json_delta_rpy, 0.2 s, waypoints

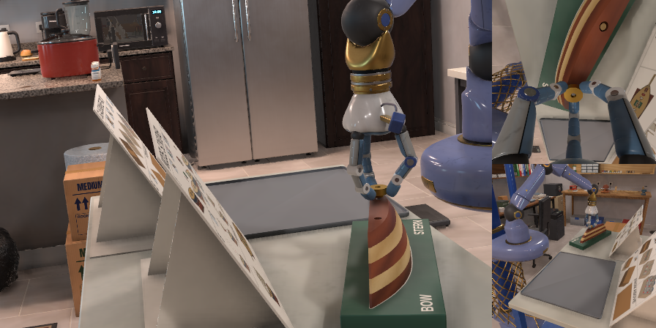R 430 345 131, -1 -1 -100, 89 -45 -1, 23, tips 0 -20 146, 16 9 146, -18 11 146. Base. Camera 780 1428 441, -14 -97 -22, -98 16 -9

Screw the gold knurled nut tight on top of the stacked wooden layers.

{"arm": {"position": {"x": 0.0, "y": 0.2, "z": -0.2}, "rotation": {"roll": 0.0, "pitch": 0.0, "yaw": -27.3}, "grip": 0.06, "thumb": {"thumb_x": -1.0, "thumb_y": 13.3, "thumb_z": -6.5}, "index": {"index_x": -11.8, "index_y": -7.8, "index_z": -6.1}, "middle": {"middle_x": 14.9, "middle_y": -13.1, "middle_z": -9.0}}, "base": {"forward": 0.2, "left": -0.1, "turn_left": 0.0}}
